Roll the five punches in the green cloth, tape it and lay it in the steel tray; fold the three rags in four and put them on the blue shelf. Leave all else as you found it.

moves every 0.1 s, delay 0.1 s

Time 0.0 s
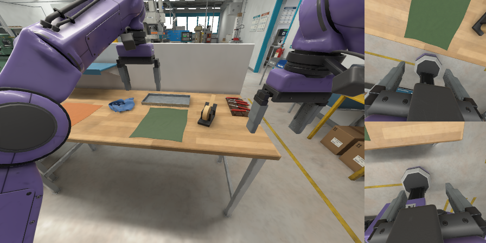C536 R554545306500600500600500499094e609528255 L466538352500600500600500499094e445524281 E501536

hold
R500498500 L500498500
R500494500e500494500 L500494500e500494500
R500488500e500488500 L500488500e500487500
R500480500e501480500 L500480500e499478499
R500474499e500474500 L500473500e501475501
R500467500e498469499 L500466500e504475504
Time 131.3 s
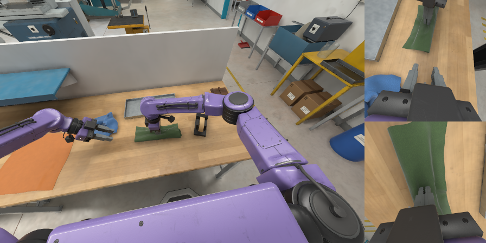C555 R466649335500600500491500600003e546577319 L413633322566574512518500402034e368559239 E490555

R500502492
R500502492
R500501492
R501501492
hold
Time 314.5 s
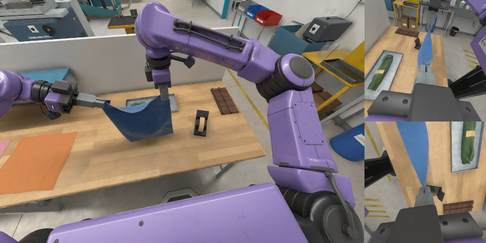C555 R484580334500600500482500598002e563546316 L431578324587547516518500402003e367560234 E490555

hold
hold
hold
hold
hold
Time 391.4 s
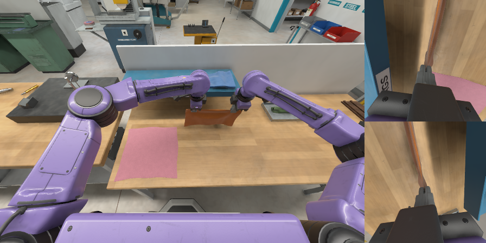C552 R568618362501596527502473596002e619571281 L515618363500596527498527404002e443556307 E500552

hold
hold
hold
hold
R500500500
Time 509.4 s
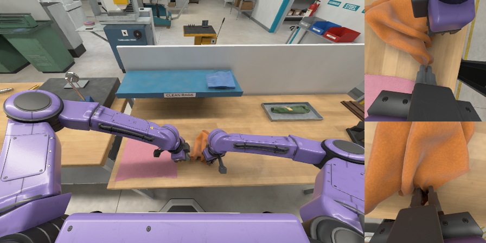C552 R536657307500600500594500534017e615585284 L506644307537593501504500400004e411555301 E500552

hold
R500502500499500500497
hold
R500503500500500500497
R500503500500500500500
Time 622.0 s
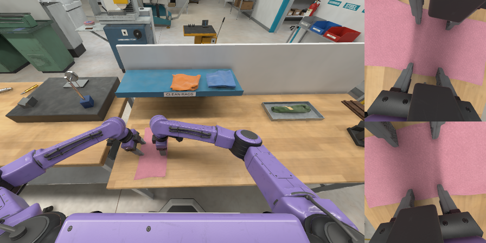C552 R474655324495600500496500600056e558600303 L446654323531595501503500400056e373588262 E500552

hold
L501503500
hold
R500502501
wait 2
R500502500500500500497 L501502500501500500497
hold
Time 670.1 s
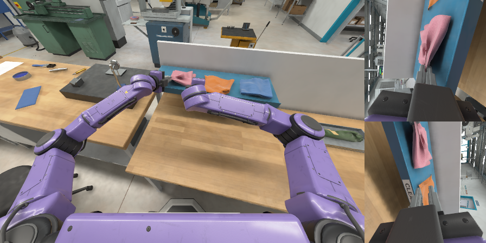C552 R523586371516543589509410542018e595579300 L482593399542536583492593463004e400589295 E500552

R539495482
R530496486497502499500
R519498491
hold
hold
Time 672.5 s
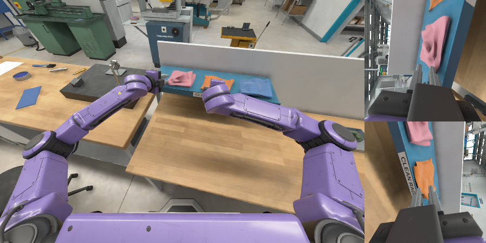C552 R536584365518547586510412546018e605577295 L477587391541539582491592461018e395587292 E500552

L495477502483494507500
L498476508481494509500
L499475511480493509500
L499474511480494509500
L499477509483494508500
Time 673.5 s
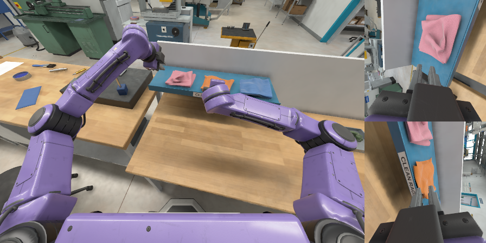C552 R536584365518547586510412546018e604577295 L476574396523570567485571431018e410568303 E500552

hold
hold
B505500498
B517500492
B531500486
B538499482
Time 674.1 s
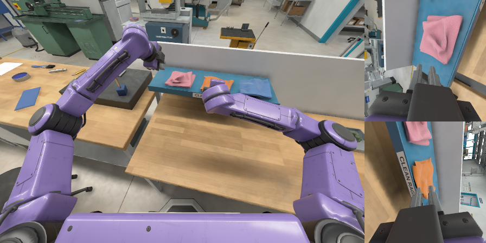C552 R536584365518546587510411545018e605577298 L476573396523570568485571431018e411569307 E500552

B535499483
B522500490
hold
hold
hold
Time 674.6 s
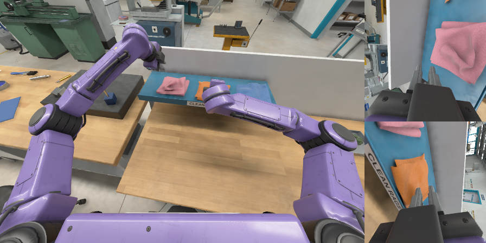C553 R536585363518548586510412547018e604577291 L476575394523571566485570430018e409568299 E500552

hold
hold
hold
hold
hold
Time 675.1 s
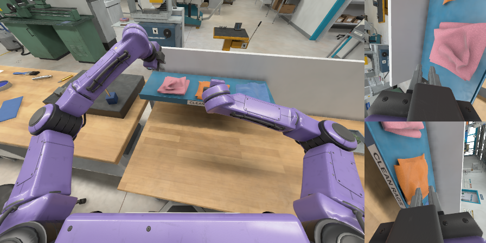C552 R536585364518547586510412546018e604577293 L476575396523571567485570431018e410568301 E500552

hold
hold
hold
hold
hold
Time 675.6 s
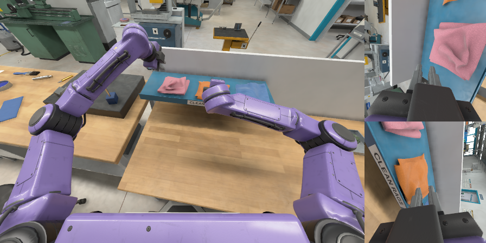C552 R536584365518547586510412546018e604577294 L476574396523570567485571431018e410568302 E500552

R499499499500499500482 L500499498500500500492
R493499501498496500500 L502501499500501499500
R486500505496493499500 L504505501499502499496
R476501509493487499500 L506509502498503498500
R467501512492483499500e488498508 L507511502497504497497
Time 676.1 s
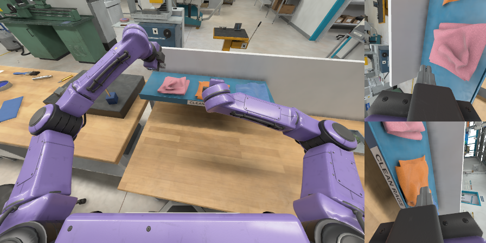C552 R532585366513550586506413549000e603576296 L477575396525571566485570431001e410569303 E500552

R463500513491480499500e486499509 L508512501497504496500
R460500513490478499500e484499510 L509512501497505496500
R460500513489478499500e484498510 L509513501497505496500
R460501513489477499500e483499510 L510512502497505496500
R460503512489478499500e479501511 L510513501497505496500
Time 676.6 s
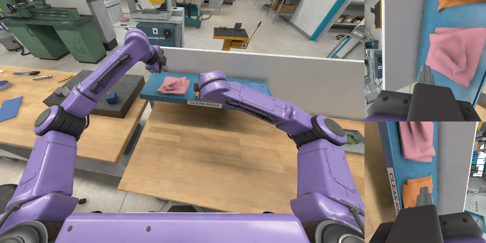C552 R519585371494560580491420560000e597575299 L480580397532572562484568429000e412572303 E500552

R460506512490478499500 L510513501497505496500
R460510512489478499500 L510513501497505496500
R461513511490478499500 L510514501497505497500
R466513510491481499500e477505509 L508511502498504497500
R473511507493485500500 L507509501498504498500
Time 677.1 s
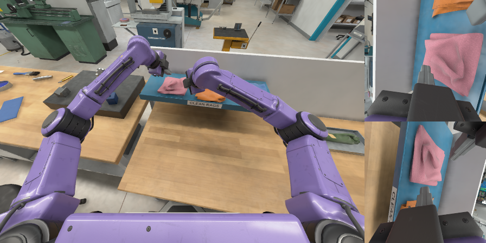C552 R504589375474571565471430565000e588576304 L484585397539573556483566427000e414574304 E500552

R483507504
R491503501498495501500
R497501500
R500500500500499500500
L500500500
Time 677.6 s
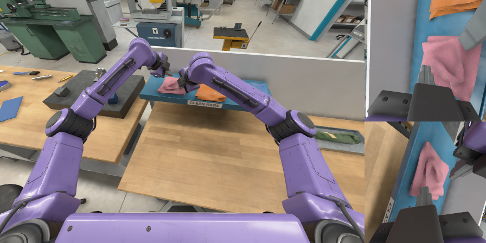C552 R498591377468574559464433565000e585577305 L485587397542573554481566427000e414575304 E500552

hold
R500500500
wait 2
R500502500 L500503500500501498500
R500505500 L499508501499502497500
R500508500 L497513501498504495500
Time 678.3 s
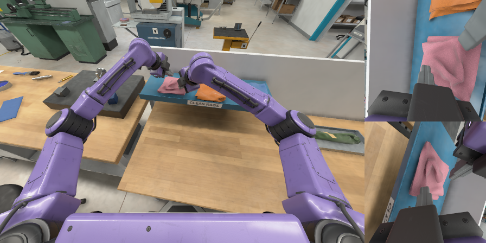C552 R498591377468574559464433565000e585577305 L485588397543572554482566427000e414576304 E500552

R500510500 L496516502497505494500
R500510500 L497516501497505494500e499516498
R500508500 L498514501498504495500e499514498
R500505500 L499508500499503496500
hold
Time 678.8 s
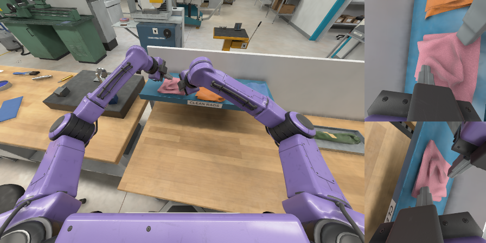C552 R498594377468574559464433565000e586578304 L484593398551571549482565426000e413580303 E500552

L499501500
hold
hold
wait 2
R500501499
R500502499
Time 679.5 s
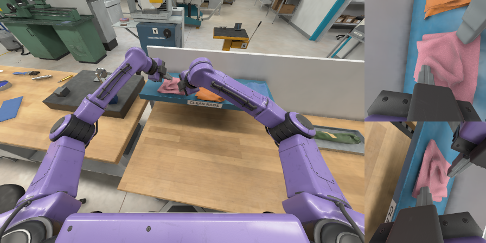C552 R498594377468574559464433565000e585578304 L484593398552570548482565426000e413580303 E500552

R500503500
R500503500
R500503500
R500503500
R500503500
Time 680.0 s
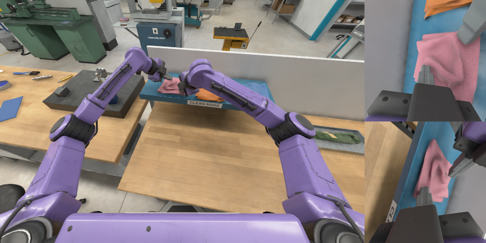C552 R498596377468574559464433565000e586579304 L484593398552570548482565426000e413580303 E500552

R500503500
R500503500
R500503500
R500503500
R500503500
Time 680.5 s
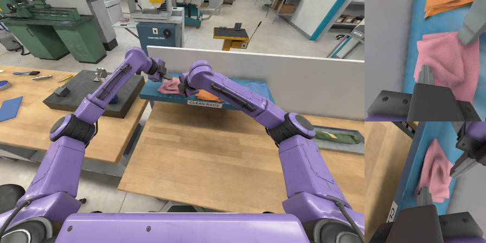C552 R498597377468574559464433565000e586579304 L484593398552570548482565426000e413580303 E500552

hold
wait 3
L500501500
L500502500
hold
L500502500
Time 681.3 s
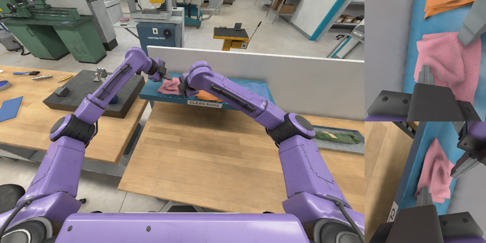C552 R498597377468574559464433565000e586580304 L484594398552570548482565426000e413581303 E500552

L500502500
L500503500
hold
L500503500
hold
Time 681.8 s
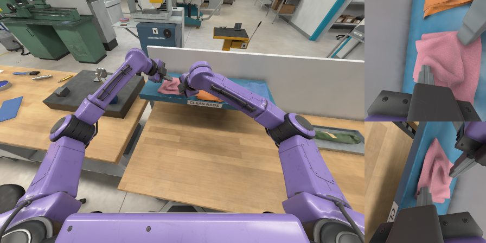C552 R498597377468574559464433565000e586580304 L484594398552570548482565426000e413581303 E500552

L500502500
L500502500
L500502500
L500503500
hold
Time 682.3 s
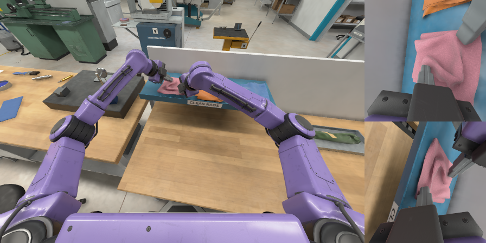C552 R498597377468574559464433565000e586580304 L484595398552570548482565426000e413581303 E500552

L500503500
hold
L500503500
hold
L500502500
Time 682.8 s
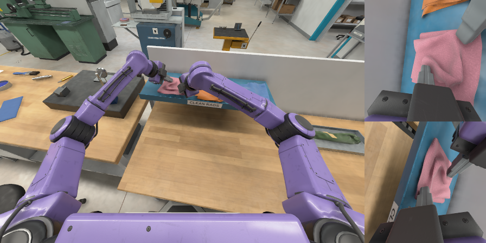C552 R498597377468574559464433565000e586580304 L484597398552570548482565426000e412582303 E500552

hold
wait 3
R500501500
R500502500
R500503500e498506500
R500503500e498506500
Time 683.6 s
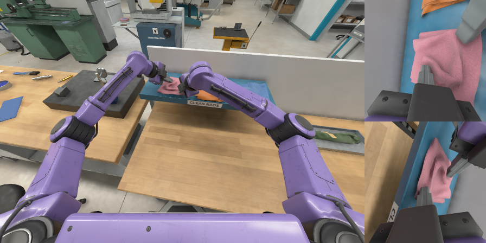C552 R498598377468574559464433565000e586580304 L484597398552570548482565426000e412582303 E500552

R500504500e499504500
hold
hold
L500500501
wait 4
L500501500
hold
L500502500
L500502501
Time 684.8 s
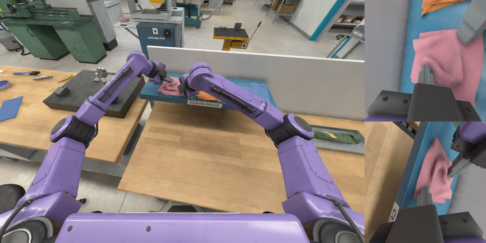C552 R498598377467574559464433565000e586581304 L484597398552570548482565426000e412582303 E500552

L500503501
hold
L500503500
hold
L500503500
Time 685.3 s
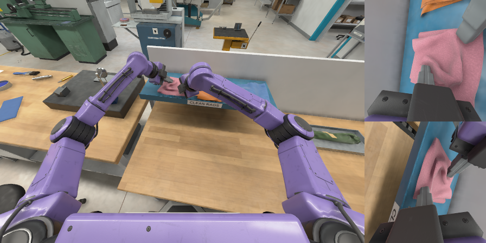C552 R498598377467574559464433565000e586581304 L484597398552570549482565426000e412582303 E500552

L500503501
L500504501
R500500501 L500500501
hold
hold
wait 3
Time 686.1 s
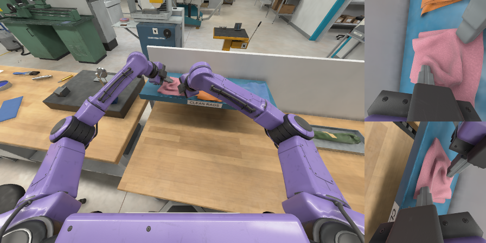C552 R498598377467574559464433565000e586581304 L484597398552570548482565426000e412582303 E500552

R500501500
R500502500
hold
R500503501
R500503501
R500504501
hold
R500505501
R500500501500500500500
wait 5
L499500503
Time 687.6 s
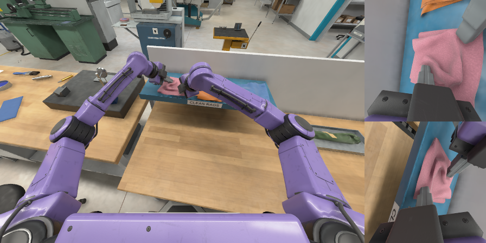C552 R498598377467574559464433565000e586580304 L484597398552570548482565426000e412582303 E500552

L498500505
L496500507
L496501507
L496501507
R500501500 L496501507
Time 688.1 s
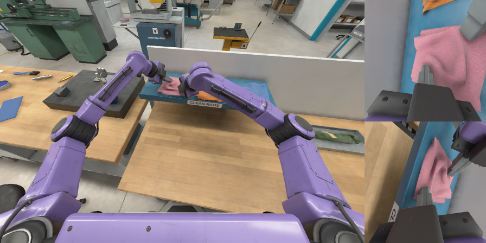C552 R498598377467574559464433565000e586580304 L483597400552570548482565426000e413581304 E500552

L496501508
L496501508
L496501508
L496501508
L497501506
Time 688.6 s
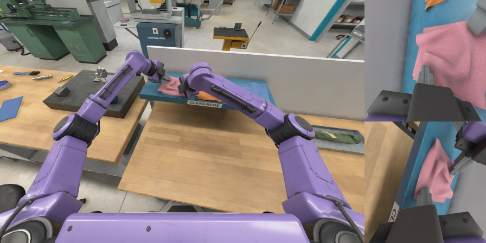C552 R498598377467574559464433565000e586580304 L481597403553570548482565426000e415581304 E500552

hold
L499501502
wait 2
L498501503
L496501505
L495501506
